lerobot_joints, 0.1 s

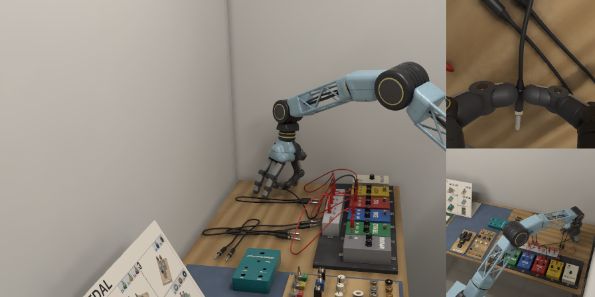R joints 17 49 -11 64 14 67 -83, 855 -310 33, 6 6 -100, 59 80 9, 5, tips 0 -15 158, 30 98 175, 0 13 160, -30 96 176. Torso joints 320. Base. Camera 241 1500 722, 41 -87 -27, -91 -41 -5
{"j1.pos": 17.2, "j2.pos": 48.6, "j3.pos": -10.8, "j4.pos": 63.7, "j5.pos": 13.9, "j6.pos": 67.1, "j7.pos": -83.0, "grip.pos": 3, "thumb_x.pos": 0.0, "thumb_y.pos": -15.5, "thumb_z.pos": 158.2, "index_x.pos": 30.3, "index_y.pos": 98.0, "index_z.pos": 175.4, "middle_x.pos": 0.0, "middle_y.pos": 12.5, "middle_z.pos": 160.2, "ring_x.pos": -30.3, "ring_y.pos": 96.0, "ring_z.pos": 175.8, "t1.pos": 319.9, "forward.pos": 0.0, "left.pos": 0.0, "turn_left.pos": 0.0}

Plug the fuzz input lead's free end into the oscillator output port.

{"j1.pos": 16.5, "j2.pos": 47.4, "j3.pos": -11.6, "j4.pos": 64.5, "j5.pos": 14.2, "j6.pos": 67.2, "j7.pos": -79.9, "grip.pos": 0, "thumb_x.pos": 0.0, "thumb_y.pos": -8.5, "thumb_z.pos": 154.2, "index_x.pos": 30.3, "index_y.pos": 97.9, "index_z.pos": 175.5, "middle_x.pos": 0.0, "middle_y.pos": 3.0, "middle_z.pos": 154.8, "ring_x.pos": -30.3, "ring_y.pos": 94.7, "ring_z.pos": 176.5, "t1.pos": 320.0, "forward.pos": 0.0, "left.pos": 0.0, "turn_left.pos": 0.0}
